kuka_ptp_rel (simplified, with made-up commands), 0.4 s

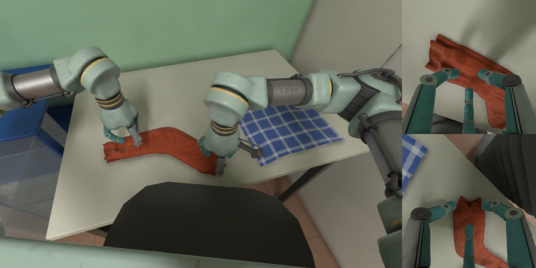R joints 83 18 -87 123 -133 116 125, 356 -21 850, 0 0 -100, -52 85 0, 55, tips 0 -36 146, 31 18 146, -31 18 147. L joints 80 55 -81 123 -132 114 22, 411 256 850, 0 0 -100, 99 -13 0, 41, tips 0 28 146, 25 -14 147, -25 -14 147. Torso joints 284. Base. Camera 99 8 1310, 60 5 -80, 9 -100 0

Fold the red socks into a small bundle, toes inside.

R: PTP_REL {A1 -0.02, A2 -0.10, A3 -0.02, A4 -0.10, A5 -0.02, A6 -0.02, A7 0.01}
R: GRIP(55.1)
L: GRIP(38.3)
L: SET_thumb({thumb_x 0.0, thumb_y -11.9, thumb_z 0.0})
L: SET_index({index_x 20.5, index_y -11.4, index_z -0.1})
L: SET_middle({middle_x 11.6, middle_y 7.0, middle_z -0.3})
